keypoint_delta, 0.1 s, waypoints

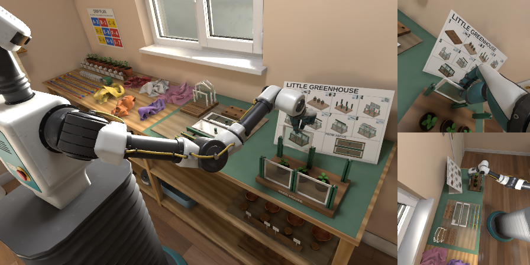R 312 597 795, 6 100 6, 68 -9 73, 0, tips 15 39 124, 24 52 125, 7 53 125, -10 43 56, -22 42 51. Base. Camera 1555, -7 58 81, 99 13 0

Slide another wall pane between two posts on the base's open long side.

R499526500501500500501500500t501512496i498493497m500495497r500499500l500500500 B500500500
